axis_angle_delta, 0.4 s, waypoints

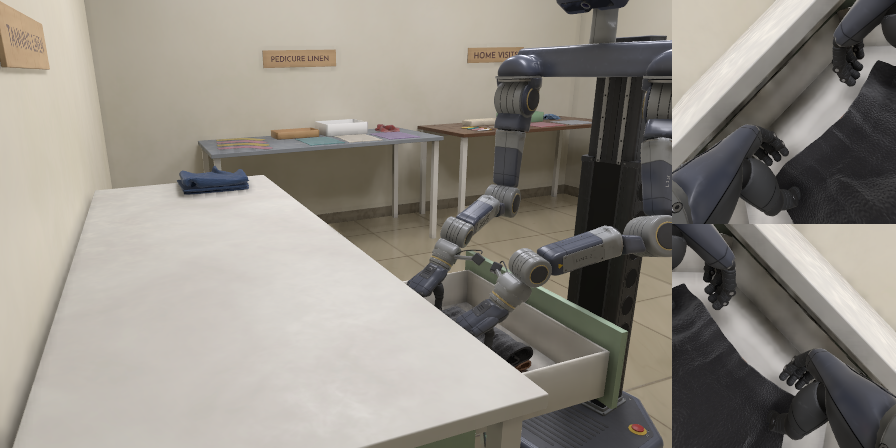R 517 -104 679, 0 0 -100, 100 0 0, 46, tips 15 16 124, 21 77 126, 4 77 125, -12 78 122, -28 80 109. L 562 87 679, 0 0 -100, -90 44 0, 46, tips 15 -17 124, 21 -78 125, 4 -78 125, -13 -78 121, -28 -80 109. Base. Camera 1376 793 1301, -53 -80 -28, -83 55 -3

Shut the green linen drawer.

right position: -7.7 -1.0 13.3; rotation: -0.08 -1.00 0.04 11.9; gripper: 4.6; thumb: 0.0 0.0 0.0; index: 0.0 0.0 0.0; middle: 0.0 0.1 0.0; ring: 0.0 0.0 0.0; little: -0.1 0.0 0.0
left position: -6.8 3.9 12.8; rotation: -0.27 -0.96 0.03 12.2; gripper: 4.6; thumb: 0.0 0.1 0.0; index: 0.0 0.0 0.0; middle: 0.0 0.0 0.0; ring: 0.0 0.0 0.0; little: 0.0 0.1 0.0
base: 0.0 0.0 0.0
